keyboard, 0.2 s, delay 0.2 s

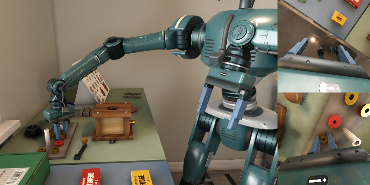R -319 418 810, 0 100 0, -66 0 -75, 24. L 198 212 513, -29 95 -12, -39 0 92, 102. Base. Camera 444, 0 28 96, 100 0 0

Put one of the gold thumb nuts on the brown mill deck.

R> r7 x9
